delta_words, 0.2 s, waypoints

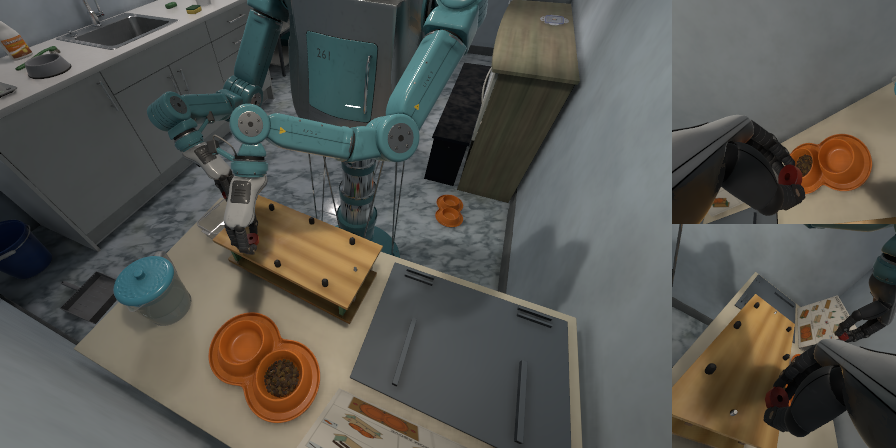R -297 542 578, 0 100 0, 73 0 -68, 21, tips 14 28 125, 21 65 125, 4 63 125. L -190 489 383, 0 100 0, 12 0 99, 22, tips 15 -26 124, 21 -62 126, 5 -63 125. Base. Camera 787, -2 76 65, 100 3 0

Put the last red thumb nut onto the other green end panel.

R right 1 down 9 away 2 ccw 9 close 15t502514496i499489497m500497499 L right 37 down 18 away 5 ccw 4 close 15t501487497i500509497m499504498 B500500500
